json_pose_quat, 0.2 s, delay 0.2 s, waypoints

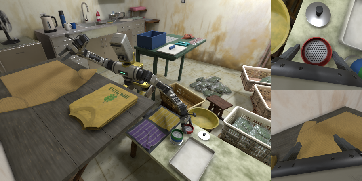R 514 -226 641, 81 -35 -46, -39 -92 1, 110. L 80 671 27, 3 43 -90, 100 -7 0, 110. Base. Camera 1018 773 1003, -68 -47 -56, -56 83 -2
{"right": {"position": [0.514, -0.226, 0.641], "rotation": [0.108, 0.838, -0.168, 0.507], "gripper": 0.110}, "left": {"position": [0.080, 0.671, 0.027], "rotation": [0.151, -0.713, -0.665, -0.163], "gripper": 0.110}, "base": [0.000, 0.000, 0.000]}

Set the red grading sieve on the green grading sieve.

{"left": {"gripper": 0.086}}
